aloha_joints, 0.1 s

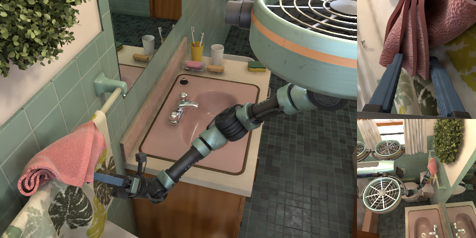R joints 17 48 -97 56 -120 -72 31, 585 270 1158, 50 49 71, 86 -28 -42, 40. Torso joints 722. Camera 218 701 1781, 22 -72 -65, -96 -29 -1
[0.292, 0.830, -1.694, 0.977, -2.098, -1.261, 0.536, 0.50, 0.722]

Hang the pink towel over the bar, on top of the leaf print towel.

[0.293, 0.834, -1.693, 0.982, -2.095, -1.256, 0.534, 0.50, 0.722]
